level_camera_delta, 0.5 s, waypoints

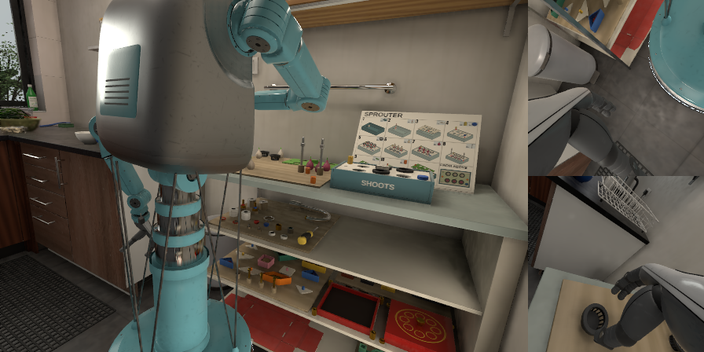R -129 161 1148, -1 100 0, -47 0 88, 61, tips 15 9 124, 23 85 125, 6 85 125. L -483 563 992, -47 83 -31, -52 -54 -66, 96, tips 15 12 123, 21 -106 124, 4 -106 125. Base. Camera 1007, 1 23 97, 100 -4 0

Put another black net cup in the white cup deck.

R501548501500500500486t501508500i500492500m500492500 L500500500 B500500500
